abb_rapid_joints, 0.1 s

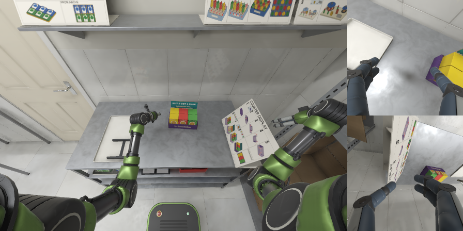R joints 46 28 115 5 -103 -141, 500 -551 1217, 39 27 -88, -32 94 14, 37, tips 0 -28 145, 12 27 146, -12 27 146. L joints -4 12 96 28 -60 99, 689 166 1026, 58 19 -79, 37 -93 5, 109, tips 0 64 146, 12 -63 147, -12 -63 147. Torso joints 748. Base. Head 0 50. Camera 110 -2 1749, 64 0 -77, 0 -100 0
T_ROB_R: MoveAbsJ [46.3,27.8,115.1,5.3,-102.9,-140.7], vmax, fine, tool0;
T_ROB_R: g_MoveTo 37.4;
T_ROB_R: Set_thumb [0.0,-27.8,144.9];
T_ROB_R: Set_index [11.5,26.8,146.2];
T_ROB_R: Set_middle [-11.5,26.8,146.4];
T_ROB_L: MoveAbsJ [-3.9,12.0,95.9,27.8,-60.0,99.3], vmax, fine, tool0;
T_ROB_L: g_MoveTo 109.3;
T_ROB_L: Set_thumb [0.0,63.6,145.8];
T_ROB_L: Set_index [11.5,-62.6,147.2];
T_ROB_L: Set_middle [-11.5,-62.9,146.9];
Set_torso [747.8];
Set_base [0.0,0.0,0.0];
Set_head [0.0,50.4];

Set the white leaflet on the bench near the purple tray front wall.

T_ROB_R: MoveAbsJ [33.7,34.3,97.9,-21.8,-100.6,-134.4], vmax, fine, tool0;
T_ROB_R: g_MoveTo 39.7;
T_ROB_R: Set_thumb [0.0,-29.0,145.2];
T_ROB_R: Set_index [11.5,27.7,146.4];
T_ROB_R: Set_middle [-11.5,28.0,146.6];
T_ROB_L: MoveAbsJ [3.4,13.5,95.4,27.6,-59.9,99.5], vmax, fine, tool0;
T_ROB_L: g_MoveTo 109.5;
T_ROB_L: Set_thumb [0.0,63.4,145.9];
T_ROB_L: Set_index [11.5,-62.4,147.2];
T_ROB_L: Set_middle [-11.5,-62.5,146.9];
Set_base [0.1,0.2,0.0];
